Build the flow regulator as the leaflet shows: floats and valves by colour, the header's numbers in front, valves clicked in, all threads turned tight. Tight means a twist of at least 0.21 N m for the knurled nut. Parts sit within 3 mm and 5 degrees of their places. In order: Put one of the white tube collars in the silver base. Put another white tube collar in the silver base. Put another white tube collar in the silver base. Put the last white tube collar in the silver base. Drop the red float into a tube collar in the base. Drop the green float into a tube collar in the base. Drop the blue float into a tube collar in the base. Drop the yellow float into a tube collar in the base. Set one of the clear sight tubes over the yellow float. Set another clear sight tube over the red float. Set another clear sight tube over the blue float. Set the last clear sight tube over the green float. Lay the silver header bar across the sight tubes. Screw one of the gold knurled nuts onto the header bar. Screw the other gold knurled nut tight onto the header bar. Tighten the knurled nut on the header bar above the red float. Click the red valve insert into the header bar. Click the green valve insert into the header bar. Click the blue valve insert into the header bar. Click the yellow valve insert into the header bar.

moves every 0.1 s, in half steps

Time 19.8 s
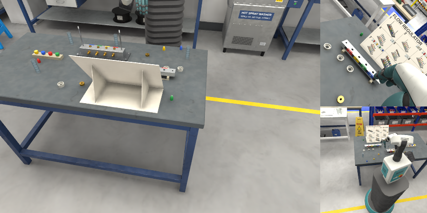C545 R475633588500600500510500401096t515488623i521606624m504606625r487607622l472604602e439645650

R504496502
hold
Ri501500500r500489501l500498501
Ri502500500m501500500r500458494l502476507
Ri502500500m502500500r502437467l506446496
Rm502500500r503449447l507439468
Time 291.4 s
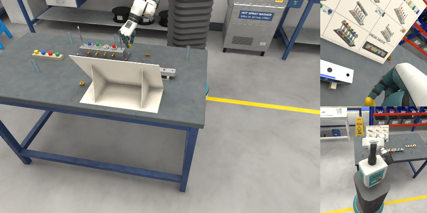C545 R453669544491599508445502417006t515531624i516559625m507545563r490542556l478541551e485639637

R447486505486536483500
R448486508486534483500
R447486510484534484500
R446488511483534486500
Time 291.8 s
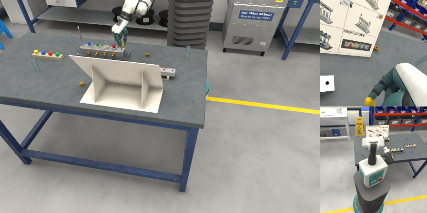C545 R441667544505600497424502435006t515531624i516559625m507545563r490542556l478541551e477636639

R448490512483536486500t503512497i501490497r499501500
R448490515482536488500
R449490518482534488500
R449492522479534488500
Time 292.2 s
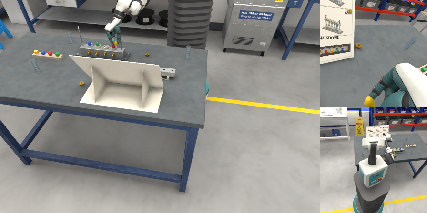C545 R430665546512598483411503454006t517532624i516560626m507545563r490543556l478541551e470634643

R450492525478534490500
R452494529479534493500
R453494531479534493500t500511497
R455496537478536495500
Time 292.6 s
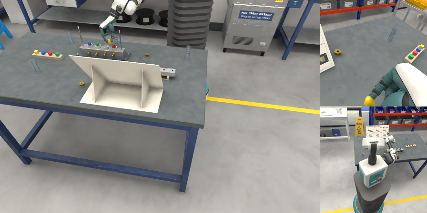C545 R420665551511593466403503476006t516532624i516560626m507545563r490543556l478541551e462633651

R458496543478536495500
R461500550477534496500
R466504554476534498500
R475512559476534498500
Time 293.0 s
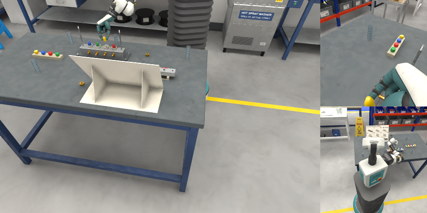C545 R412666560503586450400503499006t516532624i516560626m507545563r490543556l478541551e453631663

R483518561477534501500
R490532560477534501500
R495550554477534504500
R501558539480530503500
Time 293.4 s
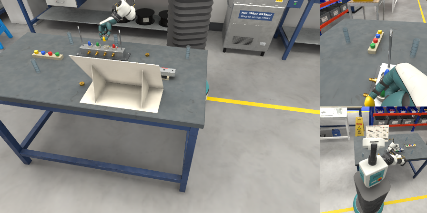C545 R410673571488578438402503522006t516532624i516560626m507545563r490543556l478541551e449630675

R504556523485524503500
R504538509489516503500
hold
R502502501
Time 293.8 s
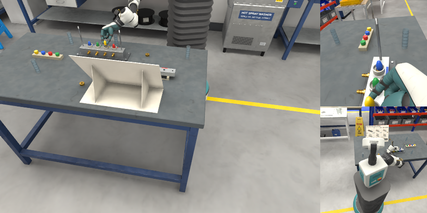C545 R410680573481573435405503531006t516532624i516560626m507545563r490543556l478541551e456638676

hold
hold
R504502502503500506500
R506510501505500512500
R506514501
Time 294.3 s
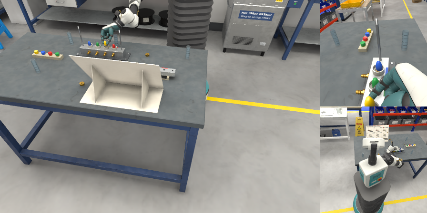C545 R410681573479574436405499530006t516532624i516560626m507545563r490543556l478541551e458640675

R505512498t500511497i502488496
R502510501
R502508501
R502504501
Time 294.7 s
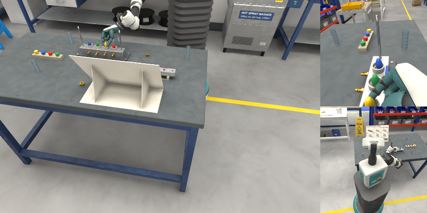C545 R410684573477574436405497530006t516532624i516560626m507545563r490543556l478541551e460642675

R502504501
hold
hold
Rt498510497
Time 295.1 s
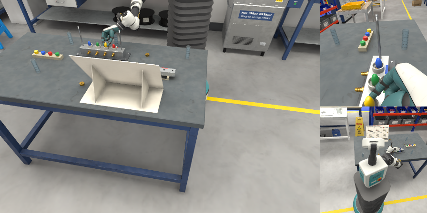C545 R410684573478573436405497530006t517532624i516560626m507545563r490543556l478541551e460642675

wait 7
Rt497510497
hold
hold
R502500501
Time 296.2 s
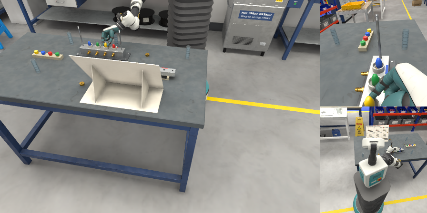C545 R410684573478573436405497530006t517532624i516560626m507545563r490543556l478541551e460642675

R502498501t497508498i501491497
Rt499503499i500497499
R503498504t501499500i500501500
Rt501497500i500503500
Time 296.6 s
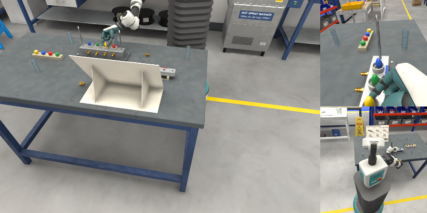C545 R410684573478574436405497530008t516530624i515561626m507545563r490543556l478541551e460642675

Rt500497500
hold
Rt500501500
Ri499501500
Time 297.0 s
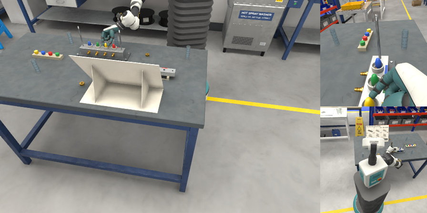C545 R410684573478574436405497530010t517529624i516563625m507545563r490543556l478541551e460642675

hold
hold
hold
hold
